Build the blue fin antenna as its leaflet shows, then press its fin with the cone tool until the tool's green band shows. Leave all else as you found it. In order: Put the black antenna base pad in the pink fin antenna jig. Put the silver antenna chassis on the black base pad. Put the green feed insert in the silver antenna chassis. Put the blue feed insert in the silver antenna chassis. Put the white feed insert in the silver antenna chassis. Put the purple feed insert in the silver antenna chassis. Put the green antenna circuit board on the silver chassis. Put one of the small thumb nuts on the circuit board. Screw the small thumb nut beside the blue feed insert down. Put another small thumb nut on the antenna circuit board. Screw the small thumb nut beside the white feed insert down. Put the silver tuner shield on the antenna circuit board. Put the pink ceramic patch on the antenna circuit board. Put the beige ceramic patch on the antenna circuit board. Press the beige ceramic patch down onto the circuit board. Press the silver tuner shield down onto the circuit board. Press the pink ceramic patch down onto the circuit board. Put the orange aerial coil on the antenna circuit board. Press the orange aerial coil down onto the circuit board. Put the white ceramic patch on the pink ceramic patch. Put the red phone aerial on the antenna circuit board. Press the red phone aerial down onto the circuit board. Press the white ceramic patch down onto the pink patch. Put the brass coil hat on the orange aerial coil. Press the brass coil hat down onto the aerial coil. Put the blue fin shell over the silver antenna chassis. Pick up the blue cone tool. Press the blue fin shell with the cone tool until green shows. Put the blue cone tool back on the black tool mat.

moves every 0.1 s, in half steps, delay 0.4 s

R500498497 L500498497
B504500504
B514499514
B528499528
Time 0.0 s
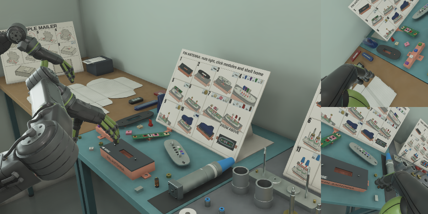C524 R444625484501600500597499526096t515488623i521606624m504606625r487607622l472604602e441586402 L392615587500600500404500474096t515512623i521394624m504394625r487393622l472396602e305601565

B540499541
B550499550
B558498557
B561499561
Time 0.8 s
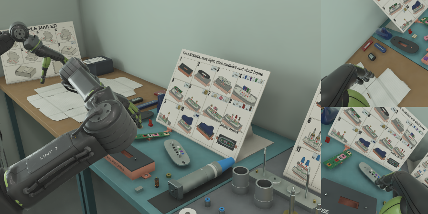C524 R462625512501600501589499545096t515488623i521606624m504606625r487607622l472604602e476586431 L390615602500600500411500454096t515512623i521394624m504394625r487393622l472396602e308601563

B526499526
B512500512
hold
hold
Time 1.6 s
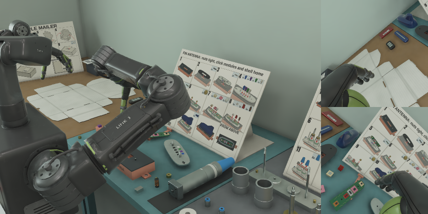C524 R471625537501600501580499560096t515488623i521606624m504606625r487607622l472604602e499586460 L384614613500600500420500440096t515512623i521394624m504394625r487393622l472396602e311601561

hold
hold
hold
Li498500500m500513500r500505501
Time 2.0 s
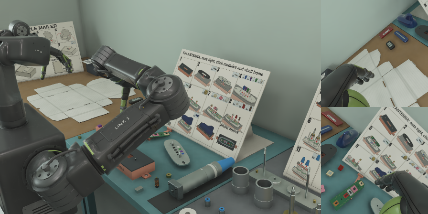C524 R471625537501600501580499560096t515488623i521606624m504606625r487607622l472604602e499586460 L385615614500600500420500440096t515512623i521394624m504394625r487393622l472396602e312601561

Li496500500m500539491r500528499l501515506
Li495500500m501557468r501560478l505546502
Lm502548453r502560452l507564478
Li498500500m502525459r504537447l506549454
Ll503521458
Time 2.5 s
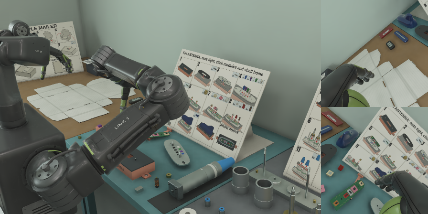C524 R471625537501600501580499560096t515488623i521606624m504606625r487607622l472604602e499586460 L385615614500600500420500440096t515512623i520394624m504401625r487396622l472396602e312601561

Lm501501492l500500478
Lm500500498r500499497l500499493
R506498491 L508500497500502500500t500491501i499509501r500499499l501500496
R515498477 L521508492500508500500t500488501i499511501l501500497
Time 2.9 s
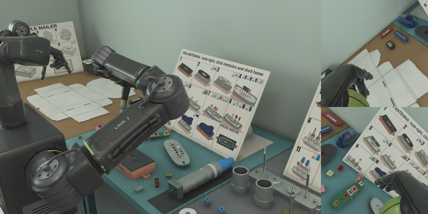C524 R471625537501600501580499560096t515488623i521606624m504606625r487607622l472604602e499586460 L385615614500600500420500440071t515512623i516396624m506456578r490461573l478463574e312601561

R529498459500498500500 L538514487500516500500t500486501i500513501
R541498441500496500500 L553520484499522498500t500490497i500513491
R550498429500494500500 L563526481499530498500t500489491i500513486
R556498420500494500500 L572530480497536500500t501487483i501512483
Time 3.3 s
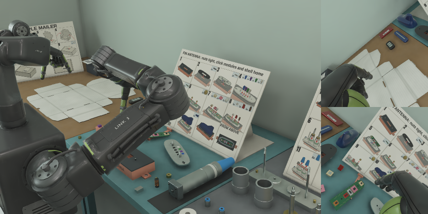C524 R472625536501600501580499560096t515488623i521606624m504606625r487607622l472604602e500586458 L386615614500600500419500441065t515508624i515400625m506457574r490460567l478461560e312601562

R558498416500494500500 L575532480497542500500i501510489
R558498416500494500500 L579534480497546500500t501489490i502509496
R558498416498492501500 L581534478496550498500t500494496i501503499
R558498416498492501500 L582534480496552498500t500496499i501503500
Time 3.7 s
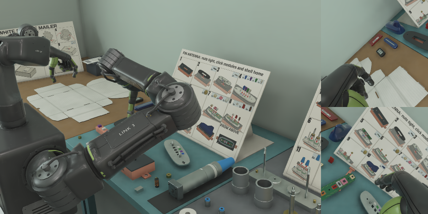C524 R481625523501600501578499562096t515488623i521606624m504606625r487607622l472604602e508589441 L398620610501600499410500457039t515492619i515418615m506457574r490460566l479461559e319608571

R556496414500492500500 L582532477497554500500t500497500i500502500
R556496414500492500500 L583532474498554501500
R556496414500494500500 L581534476498554501500t500500499i500502500m500500499r500500499
R555496416500494500500 L581534476498554501500i499500500m500500499e598520513
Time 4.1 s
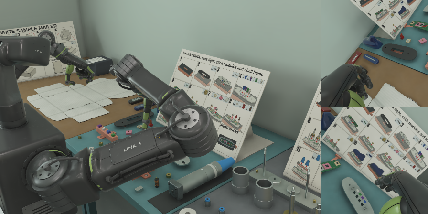C524 R494624505501600501575499566096t515488623i521606624m504606625r487607622l472604602e512596418 L415628606501600496400500492023t517480607i517427608m506457574r490460566l479461559e340628585

R553496420500494500500 L581534476497552502500t500499499i500502499e590502508
R551496424500494500500 L581536476497550502500t500498500i500499500m500500501e584494503
R543496434 L577540476497546500500t500499500i500501499m500500501e579494500
R534498451500498500500 L571542478497542500500t500499501i500499501r500500501e577500494
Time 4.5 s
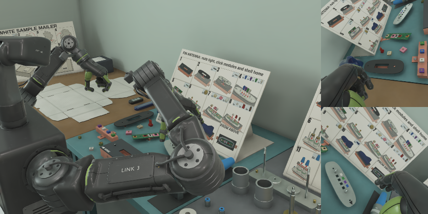C524 R507624487501600501571498570096t515488623i521606624m504606625r487607622l472604602e509603396 L432636601498600494405500532021t517479606i517430608m506457574r490460566l479461559e363635590

R519498469 L561544482498536501500
R508498484 L550546484500530500500
L536544489500524500500
L518540494500516500500
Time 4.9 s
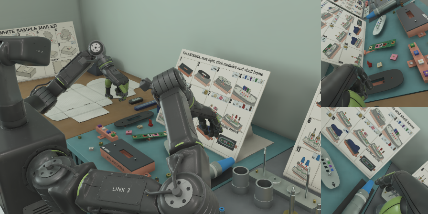C524 R517623472501600501569499572096t515488623i521606624m504606625r487607622l472604602e503609383 L449645596494600493423500564019t516477606i517430607m506457574r490460566l479461559e381634590

L506530498
L499514498502502499500
hold
L499498498500500500500
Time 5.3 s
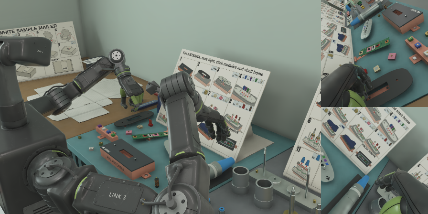C524 R519623469501600501569499573096t515488623i521606624m504606625r487607622l472604602e502609381 L459655594492599493438500579019t516477607i517429608m506457575r490460566l479461559e392636587

hold
hold
hold
hold
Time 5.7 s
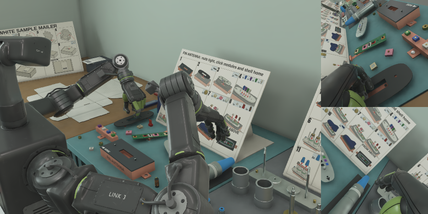C524 R519623469501600501569499573096t515488623i521606624m504606625r487607622l472604602e502609381 L460658594492599494440500580019t516477607i517429608m506457575r490460566l479461559e391637587

R497496500 L497496500
L497494500
R497496500
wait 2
L499508498
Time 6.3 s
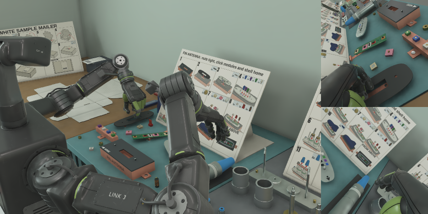C524 R519623469501600501569499573096t515488623i521606624m504606625r487607622l472604602e502609381 L460657594492599494440500580019t516477607i517429608m506457575r490460566l479461559e391637587

L500516500
L500512500
hold
hold
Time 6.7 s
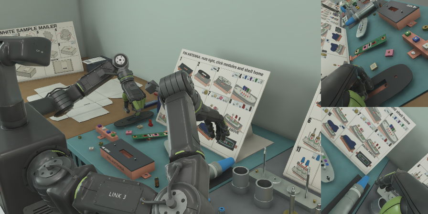C524 R519623469501600501569499573096t515488623i521606624m504606625r487607622l472604602e502609381 L460658593492599494440500580019t516477607i517429608m506457575r490460566l479461559e391637587

Lt501495500i500505500
hold
Li501505500
Li501505500
Lt500499500i501505500
